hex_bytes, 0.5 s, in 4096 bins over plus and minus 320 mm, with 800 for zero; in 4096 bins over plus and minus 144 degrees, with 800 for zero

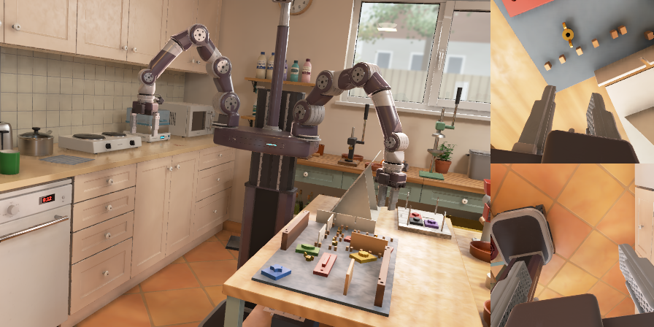R -401 223 1753, 0 100 0, -93 0 37, 94. L 534 356 1440, 1 100 1, -52 0 86, 35. Base. Camera 486, 2 18 98, 100 -10 0

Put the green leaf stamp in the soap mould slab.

802802801800800800000BB97AD7FC803801916A0C800800800
